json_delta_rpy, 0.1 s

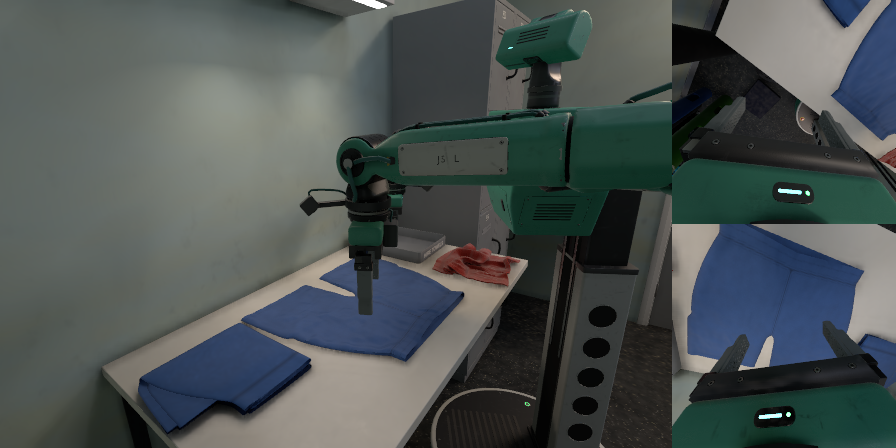R 421 56 246, 0 0 -100, 0 100 0, 110. L 443 501 303, 0 0 -100, 0 -100 0, 110. Base. Camera 386 1029 572, 19 -94 -29, -98 -19 -4

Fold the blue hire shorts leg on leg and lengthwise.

{"right": {"position": {"x": 4.6, "y": -11.5, "z": -1.9}, "rotation": {"roll": 0.0, "pitch": 0.1, "yaw": -0.5}, "grip": 0.95}}
